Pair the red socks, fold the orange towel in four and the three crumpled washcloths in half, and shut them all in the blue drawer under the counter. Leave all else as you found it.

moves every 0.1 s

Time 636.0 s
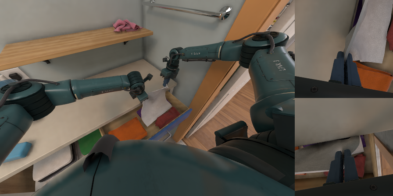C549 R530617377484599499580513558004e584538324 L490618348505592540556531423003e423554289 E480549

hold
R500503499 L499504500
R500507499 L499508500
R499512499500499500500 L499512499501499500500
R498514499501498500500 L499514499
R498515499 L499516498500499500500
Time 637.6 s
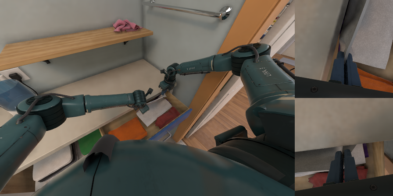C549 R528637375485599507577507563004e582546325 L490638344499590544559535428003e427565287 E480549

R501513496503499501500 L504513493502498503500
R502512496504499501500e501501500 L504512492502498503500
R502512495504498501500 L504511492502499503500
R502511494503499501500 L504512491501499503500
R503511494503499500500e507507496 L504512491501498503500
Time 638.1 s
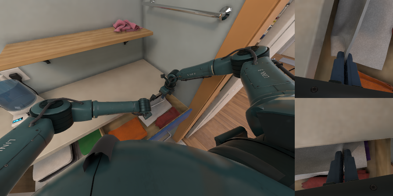C549 R529644373483598513576504565004e583547325 L492645340493589546559541430003e431569287 E480549

R503510493503499500500e507507496 L505511491501498503500
R504510493503499501500e509507495 L506510491502499503500
R504509492503499501500e509505495 L506509490502499503500
R505508492503499501500 L506509490502498502500
R504506492 L506507491501498502500
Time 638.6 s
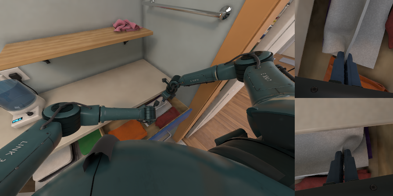C549 R531648369482597518575502566004e587550322 L495650335488587548559545433003e436572286 E480549

R504506493502499501500 L505506492501499502500
R503504494 L504504494501499502500
R503503496501499500500 L503503496
L501502498
hold
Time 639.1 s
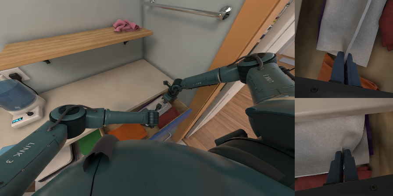C549 R533651366481596520574501567004e589551321 L497652332485586548559547434003e439574286 E480549

hold
hold
R500500500501500500540 L500500500500500500540
R500500500501500500540 L500500500500500500540
R500500500500500500538 L500500500500500500538
hold
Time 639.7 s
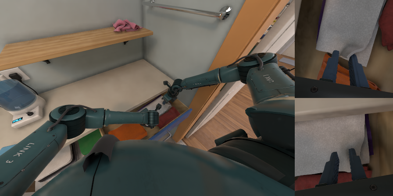C549 R533651366481596520574500567025e589551321 L497652332485586548559547434024e439574286 E480549

hold
hold
hold
hold
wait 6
R500495499 L501495499
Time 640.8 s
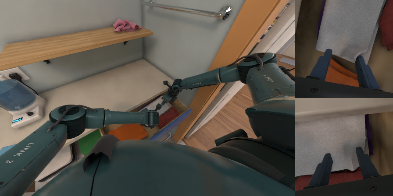C549 R533650366481596520574501567045e589551321 L497652332485586548559547434044e439574286 E480549

R501487499 L502487497
R502476499 L501476495
R502467498 L499467494500500499500
R500462499500501500500 L497462494499501498500
R498461499500502500500 L495461494498502496500
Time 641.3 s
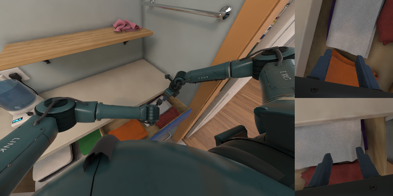C549 R533635366481596521575500566045e595545318 L497637330488587548559545433044e434567288 E480549

R496461500 L493462494497503495500
R494461500500502499500 L490463494497503494500
R492464500 L490466494497502495500
R492470501 L490470495497502496500
R494477502500501500500 L491477496498502497500
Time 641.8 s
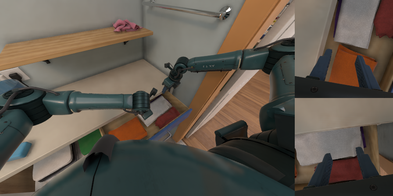C549 R530617366482596522576500565045e598539316 L492619326498590544560536428044e421558287 E480549

R495483501 L493483497499501497500
R496489500 L495489498
hold
R499499500 L500500500499500500500
hold
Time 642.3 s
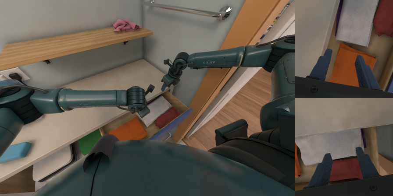C549 R528613366482596522577500564045e598537316 L490616326500590543560534428044e417555286 E480549

hold
B500500503
B500500514
B500500530
L499500500 B500500547
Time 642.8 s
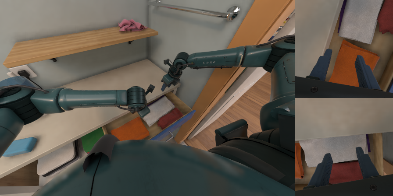C549 R528613366482596522577500564045e599537314 L490616326500590543560534428044e418555288 E480549

B500500559
R500500500 B500500567
B500500571
B500500572
B500500569
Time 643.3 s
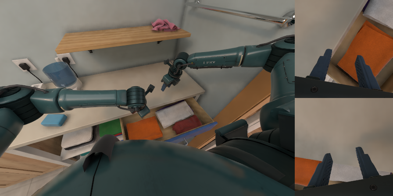C549 R529613366482596521577500564045e600537313 L490616326500590543560534428044e419555288 E480549

B500500561
B500500549
B500500534
B500500518
hold
